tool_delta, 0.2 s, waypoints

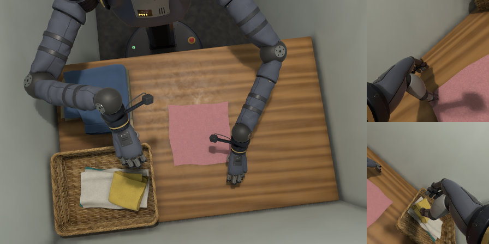R -139 867 -12, 8 97 -23, 30 -24 -92, 40, tips 15 19 124, 21 74 126, 4 74 126, -12 75 122, -27 76 109. L 197 1142 -92, 0 97 -24, 3 24 97, 79, tips 15 0 124, 21 -94 126, 3 -94 125, -13 -95 122, -27 -94 107. Base. Camera 1169, 0 100 10, 100 0 0

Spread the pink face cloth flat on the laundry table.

R532490539500500500512t500494500i500506500m500506500r500506500l500506500 L500496485501500500499t500499501i500500500m500501500r500500500l499499499 B500500500
